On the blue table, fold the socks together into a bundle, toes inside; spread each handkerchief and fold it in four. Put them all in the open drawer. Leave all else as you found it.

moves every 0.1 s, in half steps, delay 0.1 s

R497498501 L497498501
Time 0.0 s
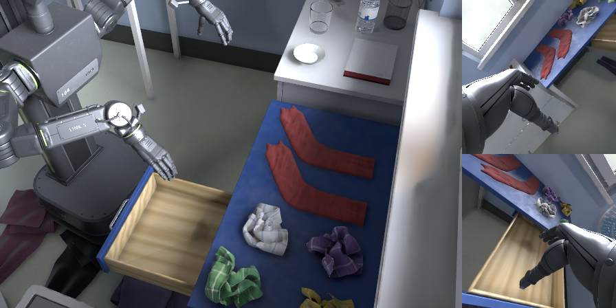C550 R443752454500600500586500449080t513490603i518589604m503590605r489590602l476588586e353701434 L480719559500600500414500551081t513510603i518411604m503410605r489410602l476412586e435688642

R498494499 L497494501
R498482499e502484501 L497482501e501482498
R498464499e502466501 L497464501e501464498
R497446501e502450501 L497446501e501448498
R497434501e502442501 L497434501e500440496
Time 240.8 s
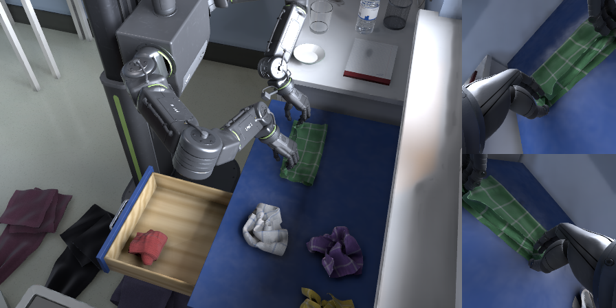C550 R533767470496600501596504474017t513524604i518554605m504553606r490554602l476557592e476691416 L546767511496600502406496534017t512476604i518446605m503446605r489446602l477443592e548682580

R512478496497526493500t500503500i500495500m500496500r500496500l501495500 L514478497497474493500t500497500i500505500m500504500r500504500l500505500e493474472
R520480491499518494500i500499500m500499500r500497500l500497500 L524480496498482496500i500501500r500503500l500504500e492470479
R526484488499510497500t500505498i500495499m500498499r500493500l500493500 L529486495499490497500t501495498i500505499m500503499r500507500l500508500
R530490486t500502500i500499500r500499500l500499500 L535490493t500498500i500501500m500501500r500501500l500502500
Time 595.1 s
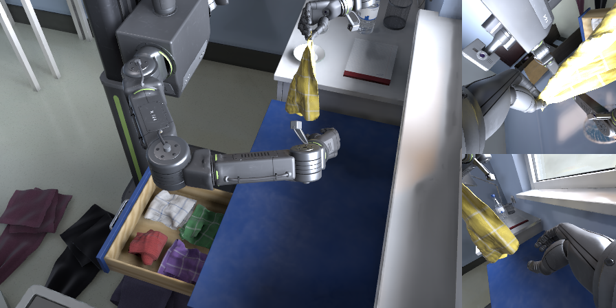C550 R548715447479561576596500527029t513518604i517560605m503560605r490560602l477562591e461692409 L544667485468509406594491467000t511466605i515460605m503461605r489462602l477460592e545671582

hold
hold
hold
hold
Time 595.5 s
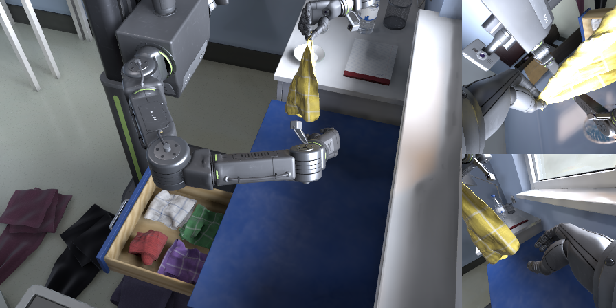C550 R549715447479561576596500527029t513518604i517560605m503560605r490560602l477562591e461692409 L544667485468509406594491467000t511466605i515460605m503461605r489462602l477460592e545671582

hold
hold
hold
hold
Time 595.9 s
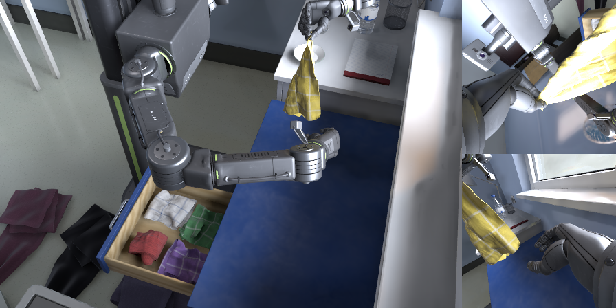C550 R549715447479561576596500527029t513518604i517560605m503560605r490560602l477562591e461692409 L544667485468509406594491467000t511466605i515460605m503461605r489462602l477460592e545671582

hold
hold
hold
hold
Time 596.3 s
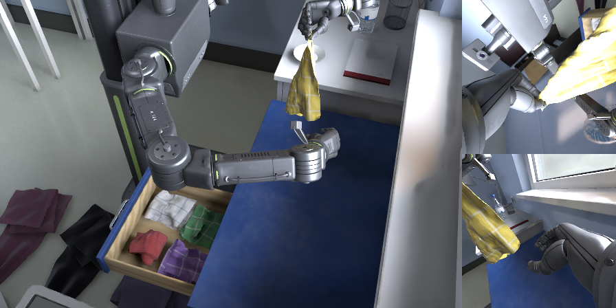C550 R549715447479561576596500527029t513518604i517560605m503560605r490560602l477562591e461692409 L544667485468509406594491467000t511466605i515460605m503461605r489462602l477460592e545671582

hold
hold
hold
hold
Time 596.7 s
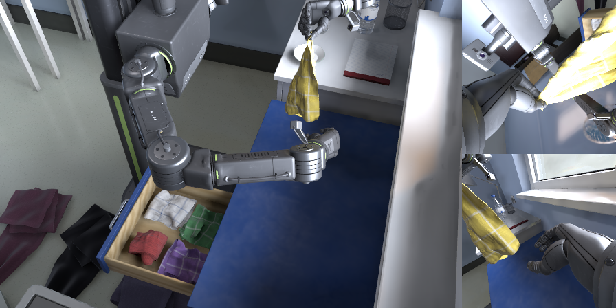C550 R549715447479561576596500527029t513518604i517560605m503560605r490560602l477562591e461692409 L544667485468509406594491467000t511466605i515460605m503461605r489462602l477460592e545671582

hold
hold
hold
R507498507496494500500t500498500i500502500m500502500r500503500l500503500
R517496515494488499500
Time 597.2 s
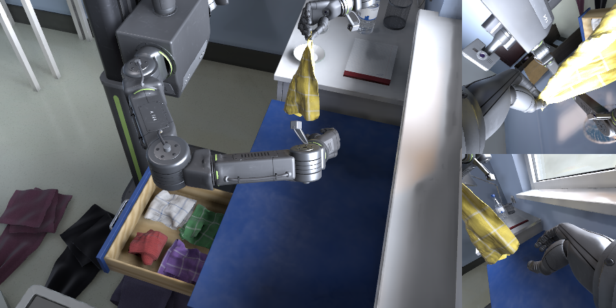C550 R549715447479561576596500527029t513518604i517560605m503560605r490560602l477562591e461692409 L544667485468509406594491467000t511466605i515460605m503461605r489462602l477460592e545671582

R532496524491482499500
R539496531490476496500
R540496539489472495500
R532498543487470494500
